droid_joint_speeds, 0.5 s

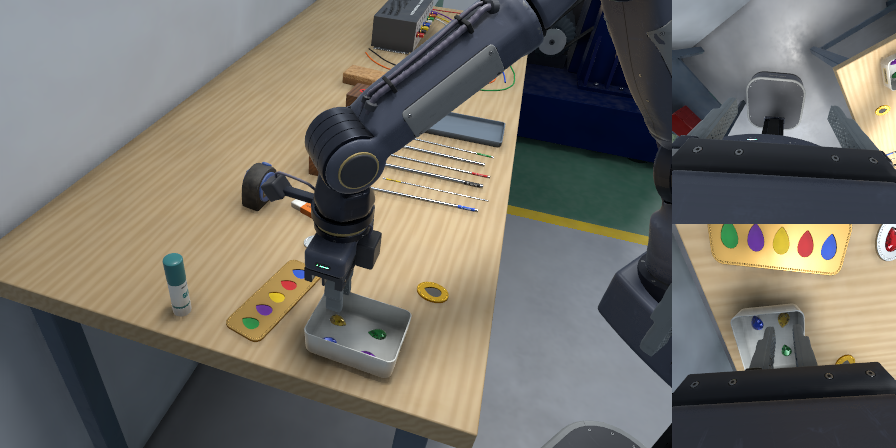R joints 10 36 -17 84 -14 56 42, 484 -412 60, -6 -3 -100, -84 -54 7, 21. L joints -39 36 2 73 -16 84 43, 445 -37 269, 0 0 -100, 0 -100 0, 110. Torso joints 526. Camera 787 -46 555, -49 -61 -63, -81 59 5

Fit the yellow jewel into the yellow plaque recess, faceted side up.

[0.08, 0.12, 0.05, 0.02, -0.03, -0.15, 0.03, 0.81, 0.00, 0.00, 0.00, 0.00, 0.00, 0.00, 0.00, 0.00, 0.001]
